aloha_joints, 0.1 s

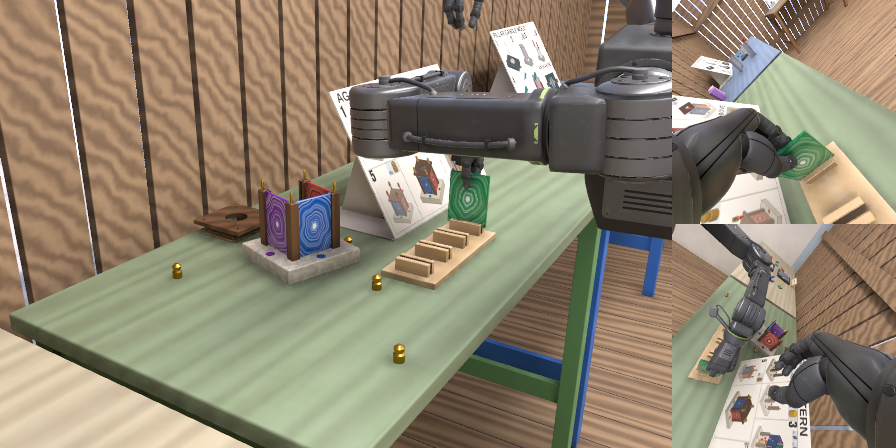R joints 164 69 -138 98 138 -81 -38, 423 -319 383, 0 0 -100, 45 89 0, 21, tips 12 23 104, 20 56 105, 6 56 105, -8 33 55, -18 33 50. L joints 85 -4 -92 88 88 -53 -5, 368 -222 110, 0 4 -100, 12 99 4, 1, tips 13 -30 104, 20 -44 106, 6 -44 106, -8 -34 52, -18 -33 47. Torso joints 732. Base. Camera 30 973 502, 43 -83 -36, -89 -46 -1
[1.484, -0.068, -1.611, 1.545, 1.534, -0.928, -0.088, 0.02, 0.013, -0.030, 0.104, 0.020, -0.044, 0.106, 0.006, -0.044, 0.106, -0.008, -0.034, 0.052, -0.018, -0.033, 0.047, 2.859, 1.196, -2.411, 1.703, 2.412, -1.408, -0.666, 0.26, 0.012, 0.023, 0.104, 0.020, 0.056, 0.105, 0.006, 0.056, 0.105, -0.008, 0.033, 0.055, -0.018, 0.033, 0.050, 0.732, 0.000, 0.000, 0.000]

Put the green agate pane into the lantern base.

[1.547, -0.031, -1.543, 1.568, 1.579, -0.988, -0.043, 0.01, 0.014, -0.038, 0.102, 0.019, -0.039, 0.104, 0.005, -0.039, 0.104, -0.008, -0.034, 0.051, -0.017, -0.033, 0.045, 2.858, 1.196, -2.411, 1.703, 2.412, -1.407, -0.666, 0.26, 0.012, 0.022, 0.104, 0.020, 0.056, 0.105, 0.006, 0.056, 0.105, -0.008, 0.033, 0.055, -0.018, 0.033, 0.051, 0.732, 0.000, 0.000, 0.000]
